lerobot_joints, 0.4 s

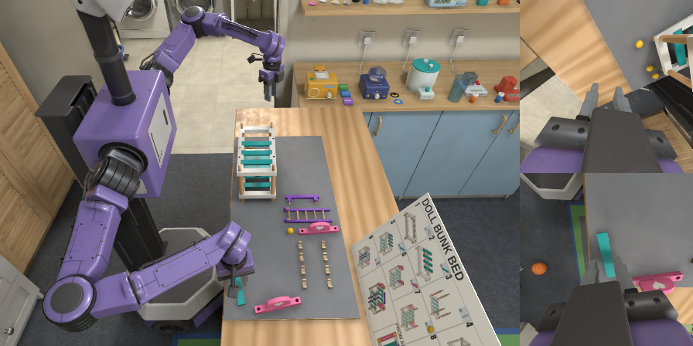R joints 135 100 37 128 -67 -106 -38, 364 -386 50, 0 0 -100, 98 22 0, 32. L joints 133 63 52 106 -39 -105 27, 480 320 190, 0 -1 -100, -66 -75 0, 30. Torso joints 702. Base. Camera 434 -801 926, 0 69 -72, 100 -1 -1
{"right_j1.pos": 134.8, "right_j2.pos": 100.1, "right_j3.pos": 37.2, "right_j4.pos": 127.9, "right_j5.pos": -67.1, "right_j6.pos": -106.4, "right_j7.pos": -37.7, "right_grip.pos": 34, "left_j1.pos": 133.4, "left_j2.pos": 63.2, "left_j3.pos": 51.7, "left_j4.pos": 106.0, "left_j5.pos": -38.9, "left_j6.pos": -104.8, "left_j7.pos": 27.4, "left_grip.pos": 32, "t1.pos": 702.2, "forward.pos": 0.0, "left.pos": 0.0, "turn_left.pos": 0.0}

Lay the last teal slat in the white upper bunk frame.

{"right_j1.pos": 134.4, "right_j2.pos": 99.6, "right_j3.pos": 35.2, "right_j4.pos": 127.1, "right_j5.pos": -69.8, "right_j6.pos": -103.1, "right_j7.pos": -39.8, "right_grip.pos": 34, "left_j1.pos": 133.4, "left_j2.pos": 63.2, "left_j3.pos": 51.7, "left_j4.pos": 106.0, "left_j5.pos": -38.9, "left_j6.pos": -104.8, "left_j7.pos": 27.4, "left_grip.pos": 32, "t1.pos": 702.2, "forward.pos": 0.0, "left.pos": 0.0, "turn_left.pos": 0.0}
